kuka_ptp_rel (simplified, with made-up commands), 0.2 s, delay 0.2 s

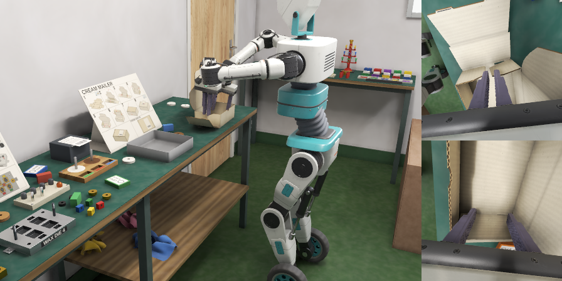R joints 99 14 -118 88 -95 67 -20, 521 -75 39, 23 -11 -97, 97 13 21, 70. L joints 81 32 -87 94 80 -81 -26, 504 103 74, 11 -11 -99, 99 3 10, 12. Torso joints 371. Base. Camera -543 1942 696, 46 -82 -34, -87 -49 1

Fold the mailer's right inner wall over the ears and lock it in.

R: PTP_REL {A1 -0.12, A2 1.37, A3 0.08, A4 -0.06, A5 0.70, A6 0.19, A7 -1.37}
L: PTP_REL {A1 0.00, A2 -0.23, A3 -0.01, A4 -0.28, A5 0.00, A6 -0.02, A7 -0.05}
L: GRIP(13.4)
